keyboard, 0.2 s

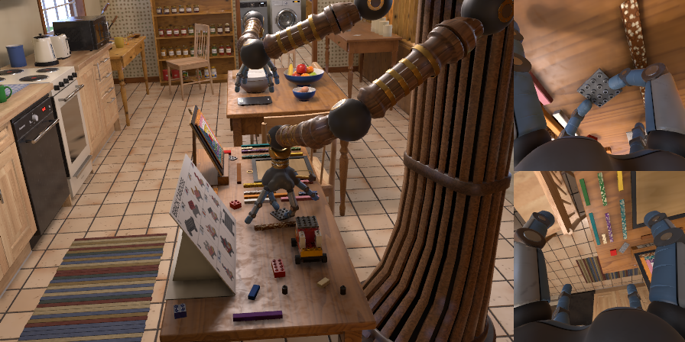R -19 523 2236, 0 100 0, -83 0 -56, 195, tips 0 -110 179, 109 0 179, 0 109 179, -109 0 179. L 54 826 1554, 1 100 0, 49 -1 -87, 50, tips 0 35 164, 146 0 158, 0 -35 165, -137 0 165. Base. Camera 1598, -2 39 92, 100 4 0

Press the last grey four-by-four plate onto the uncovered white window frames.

L> f3 x1
